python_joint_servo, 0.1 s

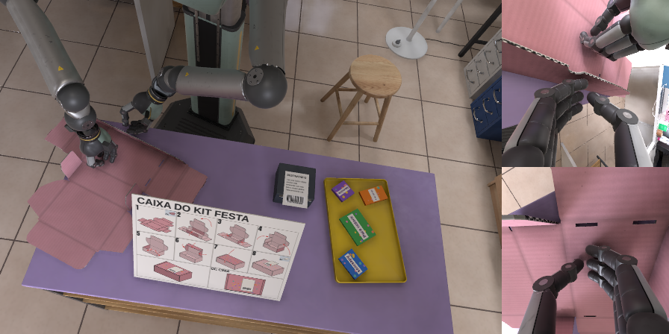R joints 88 8 -117 73 -62 5 -24, 572 -48 840, 2 0 -100, -100 0 -2, 3, tips 0 -11 145, 23 9 146, 0 9 146, -23 10 146. L joints 86 28 -126 124 -17 -45 -98, 442 -24 883, 45 -47 -76, 15 -80 58, 4, tips 0 12 145, 23 -5 144, 0 -10 146, -23 -10 147. Torso joints 786. Base. Camera 907 504 1899, -44 -10 -89, -41 91 10
right.servo_j([1.537, 0.148, -2.043, 1.276, -1.090, 0.080, -0.412])
right.gripper.move(0.003)
right.move_thumb(0.000, -0.011, 0.145)
right.move_index(0.023, 0.009, 0.146)
right.move_middle(0.000, 0.009, 0.146)
right.move_ring(-0.023, 0.010, 0.146)
left.servo_j([1.495, 0.497, -2.193, 2.157, -0.299, -0.790, -1.706])
left.gripper.move(0.004)
left.move_thumb(0.000, 0.012, 0.145)
left.move_index(0.023, -0.005, 0.144)
left.move_middle(0.000, -0.010, 0.146)
left.move_ring(-0.023, -0.010, 0.147)
torso.move(0.786)
base.move(0.000, 0.000, 0.000)

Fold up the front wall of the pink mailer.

right.servo_j([1.520, 0.141, -2.051, 1.259, -1.083, 0.090, -0.423])
right.gripper.move(0.010)
right.move_thumb(0.000, -0.014, 0.146)
right.move_index(0.023, 0.014, 0.148)
right.move_middle(0.000, 0.014, 0.148)
right.move_ring(-0.023, 0.015, 0.148)
left.servo_j([1.488, 0.551, -2.176, 2.100, -0.304, -0.686, -1.799])
left.move_index(0.023, -0.007, 0.145)
torso.move(0.785)
